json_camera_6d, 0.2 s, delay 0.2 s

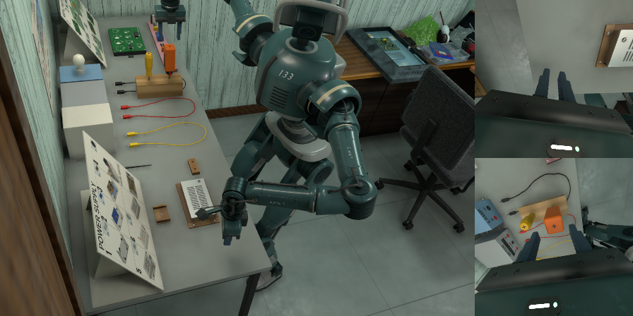R -264 -473 1648, -12 69 71, 96 -11 27, 58. L -30 232 1229, -13 70 70, -6 -71 70, 18. Base. Camera 1129, 12 -70 -70
{"right": {"position": [-0.264, -0.473, 1.648], "rotation": [-0.264, -0.712, 0.650, 0.957, -0.106, 0.272], "gripper": 0.058}, "left": {"position": [-0.030, 0.232, 1.229], "rotation": [-0.990, -0.046, -0.132, -0.060, -0.710, 0.702], "gripper": 0.018}, "base": [0.000, 0.000, 0.000]}

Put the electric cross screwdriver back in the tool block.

{"done": true}
